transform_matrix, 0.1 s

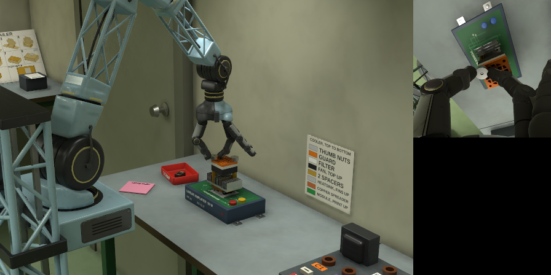R 622 127 182, 0 0 -100, 86 -51 0, 17, tips 0 -22 176, 30 116 164, 0 19 177, -30 117 164. Camera -611 -1433 896, 58 75 -32, 79 -61 0
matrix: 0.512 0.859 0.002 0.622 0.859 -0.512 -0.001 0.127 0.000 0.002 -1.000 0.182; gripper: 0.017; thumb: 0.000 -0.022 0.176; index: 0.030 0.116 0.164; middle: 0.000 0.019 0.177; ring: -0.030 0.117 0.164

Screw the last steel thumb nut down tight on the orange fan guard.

matrix: 0.747 0.665 0.008 0.622 0.665 -0.747 0.005 0.127 0.009 0.002 -1.000 0.183; gripper: 0.002; thumb: 0.000 0.007 0.162; index: 0.030 0.111 0.168; middle: 0.000 -0.022 0.154; ring: -0.030 0.112 0.168
